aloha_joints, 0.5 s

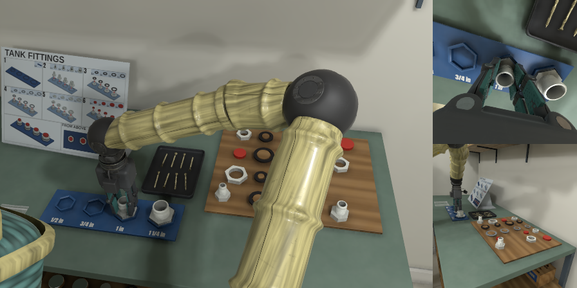R joints 124 18 61 113 -64 -64 82, 598 79 47, 0 0 -100, -2 -100 0, 30. Torso joints 510. Base. Camera -39 -262 869, 73 11 -67, 14 -99 -1
[2.168, 0.306, 1.065, 1.978, -1.115, -1.111, 1.439, 0.26, 0.510, 0.000, 0.000, 0.000]

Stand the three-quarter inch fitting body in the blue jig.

[2.167, 0.308, 1.068, 1.977, -1.115, -1.115, 1.438, 0.41, 0.510, 0.000, 0.000, 0.000]
